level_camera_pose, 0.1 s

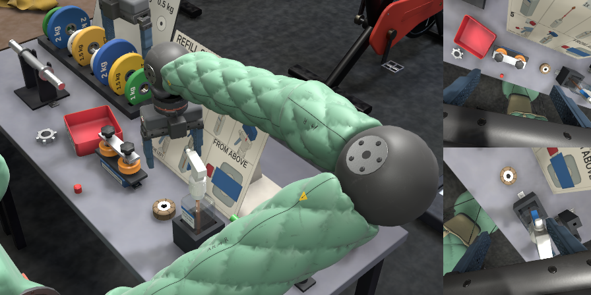R -87 788 924, 1 100 0, 93 0 36, 88. L -196 669 1158, 0 100 0, 74 0 -67, 110. Camera 1028, 1 64 77, 100 -1 0
R478697481501600500593500536088 L451667539500600500574500433110

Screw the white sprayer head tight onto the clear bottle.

R486696477500600500593500536088
